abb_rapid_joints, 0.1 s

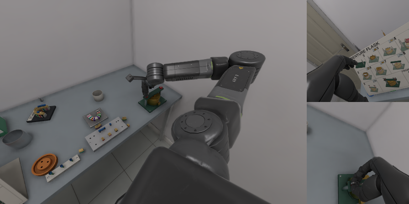R joints 66 105 -72 130 49 -70 87, 339 -497 875, 1 0 -100, 67 -74 1, 7, tips 16 32 123, 23 48 124, 7 59 126, -10 43 56, -22 42 51. L joints 53 110 -29 137 74 -49 49, 396 362 1065, 34 0 -94, -94 0 -34, 96, tips 15 12 123, 21 -106 124, 4 -106 125, -13 -107 122, -28 -104 102. Torso joints 229. Base. Head -60 43. Camera 82 -72 1318, 30 -63 -71, -86 -50 9
T_ROB_R: MoveAbsJ [65.6,104.7,-72.5,130.3,49.5,-69.5,86.5], vmax, fine, tool0;
T_ROB_R: g_MoveTo 6.6;
T_ROB_R: Set_thumb [16.3,32.2,123.0];
T_ROB_R: Set_index [23.2,48.3,123.9];
T_ROB_R: Set_middle [6.5,59.4,126.5];
T_ROB_R: Set_ring [-10.1,43.4,55.6];
T_ROB_R: Set_little [-22.0,42.1,50.9];
T_ROB_L: MoveAbsJ [53.1,110.2,-29.3,137.0,74.0,-48.9,49.4], vmax, fine, tool0;
T_ROB_L: g_MoveTo 96.0;
T_ROB_L: Set_thumb [15.0,12.0,123.1];
T_ROB_L: Set_index [21.1,-105.6,124.2];
T_ROB_L: Set_middle [4.0,-106.2,125.3];
T_ROB_L: Set_ring [-12.6,-106.9,121.5];
T_ROB_L: Set_little [-28.1,-104.4,102.2];
Set_torso [229.2];
Set_base [0.0,0.0,0.0];
Set_head [-59.8,42.9];

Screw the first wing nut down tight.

T_ROB_R: MoveAbsJ [65.6,104.7,-72.6,130.3,49.6,-69.7,86.5], vmax, fine, tool0;
T_ROB_R: g_MoveTo 12.4;
T_ROB_R: Set_thumb [16.3,28.2,123.0];
T_ROB_R: Set_index [23.2,51.3,123.0];
T_ROB_R: Set_middle [6.5,62.4,125.5];
T_ROB_R: Set_ring [-10.2,43.7,55.4];
T_ROB_R: Set_little [-21.6,42.1,50.9];
Set_base [0.1,-0.1,0.0];
